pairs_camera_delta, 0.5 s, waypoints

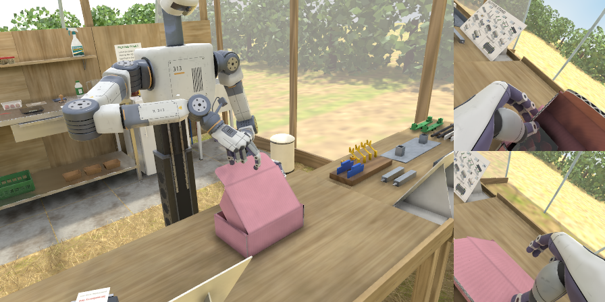R 54 37 1005, 24 84 48, 82 9 -56, 75, tips 15 2 125, 24 92 125, 7 92 125, -10 41 66, -21 39 60. L 178 114 1164, 10 70 -71, -99 10 -5, 5, tips 15 -37 125, 24 -58 126, 6 -56 126, -10 -41 60, -21 -40 54. Base. Camera 669, -7 -93 -36

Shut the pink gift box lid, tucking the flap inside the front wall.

R: position x=+41 y=-8 z=+57 rotation rx=-8.1 ry=-9.9 rz=-0.4 grip=+1 thumb thumb_x=+0 thumb_y=-1 thumb_z=-1 index index_x=+0 index_y=+1 index_z=+0 middle middle_x=+0 middle_y=+0 middle_z=+0 ring ring_x=+0 ring_y=+0 ring_z=+0 little little_x=+0 little_y=+0 little_z=+0 | L: position x=-1 y=+2 z=+1 rotation rx=+0.4 ry=+0.6 rz=+0.4 grip=-5 thumb thumb_x=-1 thumb_y=-7 thumb_z=-2 index index_x=-1 index_y=+7 index_z=-2 middle middle_x=+0 middle_y=+4 middle_z=-1 ring ring_x=+0 ring_y=+0 ring_z=+0 little little_x=+0 little_y=+0 little_z=-1 | base forward=+0 left=+0 turn_left=+0.0
